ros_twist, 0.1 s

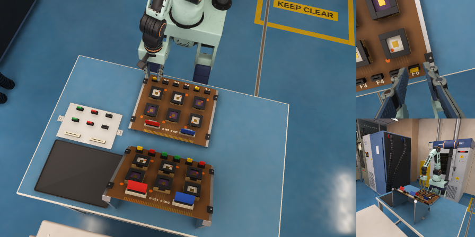R 323 -68 927, 1 0 -100, 0 -100 0, 33. Base. Camera 925 97 1918, -40 -2 -91, -22 97 7

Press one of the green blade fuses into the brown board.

twist: {linear: {x: 0.127, y: -0.163, z: 0.039}, angular: {x: 0.00, y: 0.00, z: 0.00}}
gripper: {position: 0.033}
cmd_vel: {linear: {x: 0.000, y: 0.000}, angular: {z: 0.00}}
